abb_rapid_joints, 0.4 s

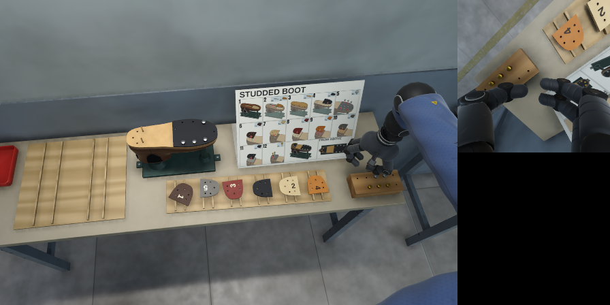R joints 105 79 -123 79 -72 6 44, 620 -839 887, 0 1 -100, 69 73 0, 19, tips 0 -21 159, 15 20 160, -15 20 160. Torso joints 757. Base. Camera 197 -319 1898, 45 -7 -89, -12 -99 2
MoveAbsJ [104.6,78.6,-123.0,79.4,-72.1,6.2,44.3], vmax, fine, tool0;
g_MoveTo 18.9;
Set_thumb [0.0,-21.4,158.7];
Set_index [15.2,19.9,159.9];
Set_middle [-15.2,20.0,160.0];
Set_torso [757.3];
Set_base [0.0,0.0,0.0];

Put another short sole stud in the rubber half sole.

MoveAbsJ [99.6,78.1,-121.7,68.6,-69.5,9.4,51.9], vmax, fine, tool0;
Set_thumb [0.0,-21.1,158.7];
Set_index [15.2,20.1,159.8];
Set_middle [-15.2,20.1,159.9];
Set_torso [759.1];
